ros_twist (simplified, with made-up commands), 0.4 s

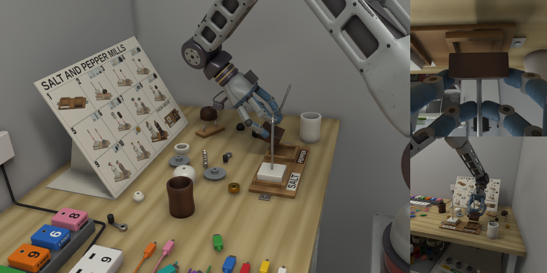R 639 -320 941, -71 0 -71, -1 -100 0, 49, tips 19 -32 147, 18 34 146, -18 9 141, -18 -8 141. Base. Camera 435 616 1376, 34 -83 -44, -93 -36 -6

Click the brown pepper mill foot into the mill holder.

twist: {linear: {x: -0.039, y: 0.010, z: -0.047}, angular: {x: 0.01, y: 0.64, z: 0.03}}
gripper: {position: 0.034}
thumb: {thumb_x: 0.001, thumb_y: -0.005, thumb_z: 0.001}
index: {index_x: 0.000, index_y: 0.005, index_z: 0.003}
middle: {middle_x: 0.000, middle_y: 0.005, middle_z: 0.001}
ring: {ring_x: 0.000, ring_y: -0.006, ring_z: 0.001}
cmd_vel: {linear: {x: 0.000, y: 0.000}, angular: {z: 0.000}}
